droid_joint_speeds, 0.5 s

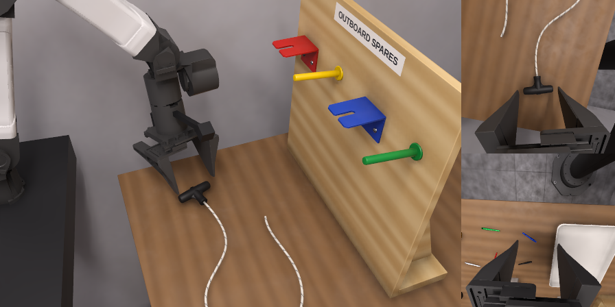R joints 0 27 93 59 91 -3, 399 -301 81, 1 -1 -100, -7 100 -1, 75. L joints -10 15 123 40 74 105, 384 269 43, 7 -26 -96, -91 -42 5, 75. Camera 325 -321 644, 16 72 -68, 97 -22 -1

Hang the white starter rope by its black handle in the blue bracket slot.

[0.00, 0.00, 0.00, 0.00, 0.00, 0.00, 0.00, -0.01, 0.11, 0.13, -0.29, 0.00, 0.01, 0.00]
